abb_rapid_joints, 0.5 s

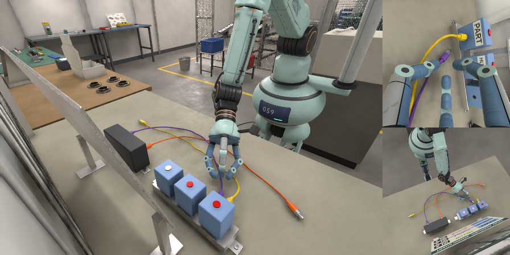R joints 4 42 113 -48 -43 76, 603 85 44, 70 46 -55, 71 -57 42, 26, tips 0 -21 146, 18 11 146, -18 10 147. Torso joints 292. Base. Camera 914 287 432, -59 -59 -55, -69 72 -4
MoveAbsJ [3.7,41.8,113.3,-47.6,-43.1,76.4], vmax, fine, tool0;
g_MoveTo 25.5;
Set_thumb [0.0,-20.7,146.4];
Set_index [17.9,10.6,146.2];
Set_middle [-18.0,10.4,146.5];
Set_torso [292.5];
Set_base [0.0,0.0,0.0];

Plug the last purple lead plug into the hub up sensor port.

MoveAbsJ [1.0,46.4,106.5,-45.4,-40.7,77.3], vmax, fine, tool0;
Set_thumb [0.0,-20.4,146.3];
Set_middle [-18.0,10.5,146.3];
